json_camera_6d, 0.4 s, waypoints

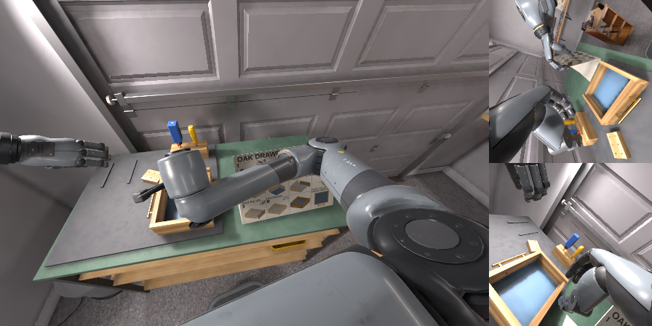R -169 48 492, -4 56 83, -39 -77 51, 35, tips 17 21 124, 26 73 125, 6 72 124, -15 73 121. L -436 0 471, -8 15 99, -99 13 -10, 36, tips 17 -20 123, 26 -73 125, 6 -73 124, -15 -73 121. Base. Camera 688, 0 -66 -75
{"right": {"position": [-0.169, 0.048, 0.492], "rotation": [-0.921, 0.300, -0.250, -0.388, -0.770, 0.506], "gripper": 0.035, "thumb": [0.017, 0.021, 0.124], "index": [0.026, 0.073, 0.125], "middle": [0.006, 0.072, 0.124], "ring": [-0.015, 0.073, 0.121]}, "left": {"position": [-0.436, 0.000, 0.471], "rotation": [0.141, 0.980, -0.138, -0.987, 0.128, -0.101], "gripper": 0.036, "thumb": [0.017, -0.020, 0.123], "index": [0.026, -0.073, 0.125], "middle": [0.006, -0.073, 0.124], "ring": [-0.015, -0.073, 0.121]}, "base": [0.000, 0.000, 0.000]}

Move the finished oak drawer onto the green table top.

{"right": {"position": [-0.258, 0.169, 0.553], "rotation": [-0.984, 0.141, -0.105, -0.175, -0.751, 0.636], "gripper": 0.035, "thumb": [0.017, 0.021, 0.124], "index": [0.026, 0.072, 0.125], "middle": [0.006, 0.072, 0.124], "ring": [-0.015, 0.073, 0.121]}, "left": {"position": [-0.436, 0.000, 0.471], "rotation": [0.142, 0.980, -0.138, -0.987, 0.129, -0.100], "gripper": 0.036, "thumb": [0.016, -0.020, 0.123], "index": [0.026, -0.074, 0.125], "middle": [0.006, -0.074, 0.124], "ring": [-0.015, -0.073, 0.121]}, "base": [0.000, 0.000, 0.000]}
